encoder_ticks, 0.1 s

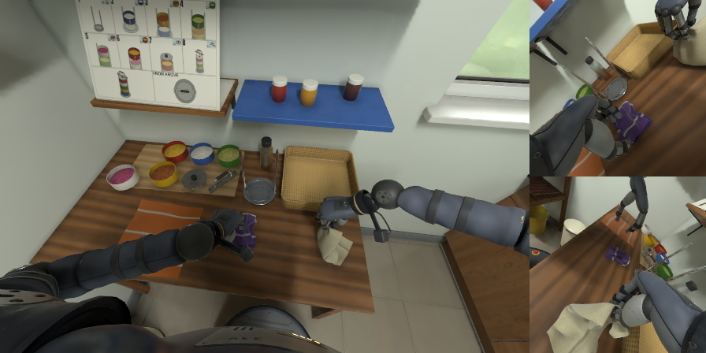R joints 67 52 -100 102 98 -38 -50, 432 -146 129, 0 -1 -100, 5 100 -1, 0, tips 14 35 125, 21 49 125, 4 50 125, -13 47 122, -28 49 109. L joints 13 47 -57 136 4 -78 59, 356 133 152, 0 0 -100, -98 20 0, 42, tips 15 -18 125, 21 -75 126, 4 -76 126, -13 -76 122, -27 -78 110. Torso joints 847. Base. Head 8 52. Camera 125 10 751, 61 9 -79, 14 -99 0
2805,2639,912,3211,3165,1619,1478,0,14,35,125,21,49,125,4,50,125,-13,47,122,-28,49,109,2197,2579,1396,3592,2094,1156,2714,42,15,-18,125,21,-75,126,4,-76,126,-13,-76,122,-27,-78,110,847,0,0,2048,2139,2640

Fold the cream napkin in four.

2789,2603,905,3192,3136,1641,1503,0,16,51,120,20,39,121,4,45,123,-13,48,122,-28,49,109,2197,2579,1396,3592,2094,1156,2714,42,15,-18,125,21,-76,125,4,-76,126,-13,-76,122,-27,-78,110,847,0,0,2048,2141,2640
